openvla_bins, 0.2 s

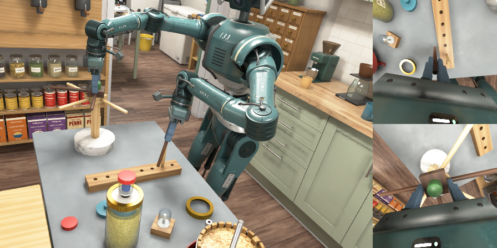R -340 -142 1141, -15 87 47, 15 49 -86, 59. L -63 46 1055, -32 91 27, -12 -32 94, 11. Base. Camera 1518, 16 -87 -46

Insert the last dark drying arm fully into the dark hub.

128 128 128 128 128 128 114 108 121 127 119 111 149 0 128 128 128
